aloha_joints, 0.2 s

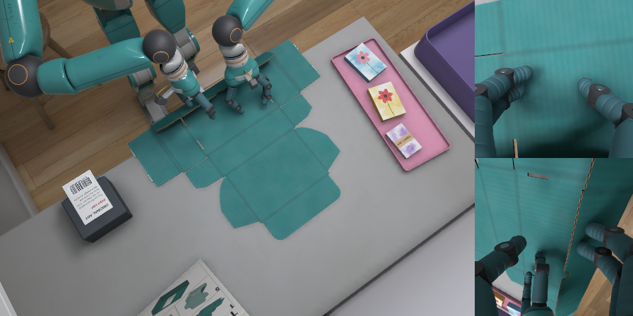R joints 67 41 -53 106 -126 85 58, 506 -65 893, 35 17 -92, -91 -18 -38, 60, tips 0 -39 146, 12 42 147, -12 34 146. L joints 79 38 -77 95 -133 75 -16, 551 65 842, 48 2 -88, -11 -99 -8, 52, tips 0 35 144, 12 -30 146, -12 -39 146. Torso joints 474. Base. Camera 933 -256 1948, -24 17 -96, 56 83 1
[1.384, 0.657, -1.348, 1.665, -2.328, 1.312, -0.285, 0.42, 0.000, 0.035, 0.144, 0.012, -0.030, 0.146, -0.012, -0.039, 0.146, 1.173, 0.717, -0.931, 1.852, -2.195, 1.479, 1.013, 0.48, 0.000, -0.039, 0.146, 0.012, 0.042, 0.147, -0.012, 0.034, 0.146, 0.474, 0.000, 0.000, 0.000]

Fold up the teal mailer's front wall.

[1.379, 0.646, -1.365, 1.645, -2.327, 1.315, -0.295, 0.38, 0.000, 0.034, 0.144, 0.012, -0.034, 0.146, -0.012, -0.033, 0.146, 1.196, 0.696, -0.954, 1.787, -2.191, 1.472, 0.947, 0.36, 0.000, -0.039, 0.145, 0.012, 0.031, 0.146, -0.012, 0.037, 0.147, 0.473, 0.000, 0.000, 0.000]
